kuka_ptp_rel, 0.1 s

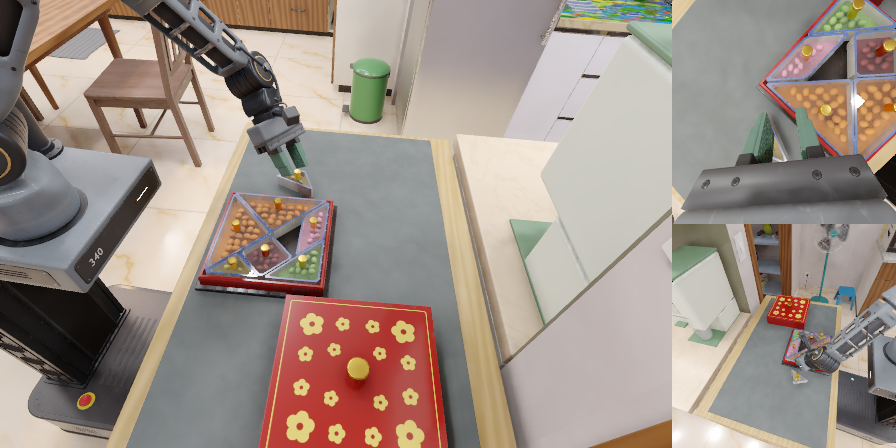R joints -36 30 110 -58 43 -65, 500 190 116, 50 -35 -80, -56 -83 1, 30. Torso joints 523. Camera 647 -380 599, -6 66 -75, 99 14 5

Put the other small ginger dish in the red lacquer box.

PTP_REL {A1 -0.90, A2 1.36, A3 -1.72, A4 0.62, A5 0.68, A6 0.08}
